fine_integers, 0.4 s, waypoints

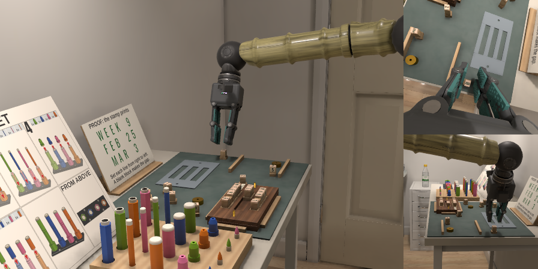R 905 -5 852, -28 33 -90, 77 64 0, 24. Camera -220 688 1236, 84 -47 -27, -49 -87 -3
90521,-550,85154,-11576,-24672,-2588,2364

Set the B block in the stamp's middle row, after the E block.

90439,-430,82677,-11517,-24770,-2552,2366
